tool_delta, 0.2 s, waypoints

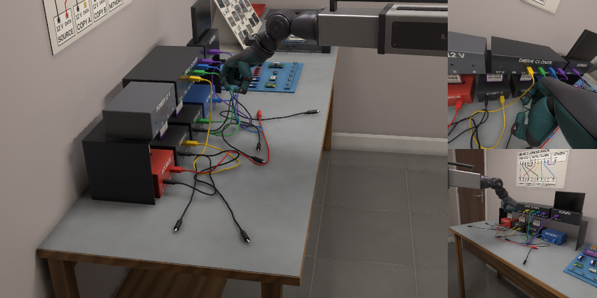R -4 595 1477, -24 94 -26, -66 4 75, 4, tips 18 31 103, 18 65 105, 6 36 87, -9 32 79, -18 32 70. Base. Camera 777, -2 46 89, 100 4 0

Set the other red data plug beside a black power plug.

R455519482506496481499t499499501i500501500m500500500r500499499l500500501 B500500500
